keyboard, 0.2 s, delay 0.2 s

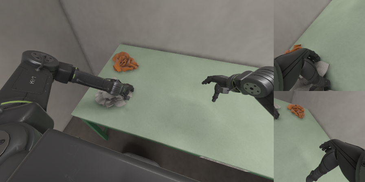R 337 412 296, 0 100 0, -6 0 100, 81, tips 13 -11 103, 18 89 104, 3 90 105, -10 90 102, -23 85 87. L -54 621 414, 0 100 0, -53 0 -85, 66, tips 12 0 105, 17 -78 105, 3 -78 105, -10 -79 102, -23 -80 90. Base. Head 17 54. Camera 1435, 0 81 58, 100 0 0

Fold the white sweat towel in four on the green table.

L> a1 middle 1 -1 0
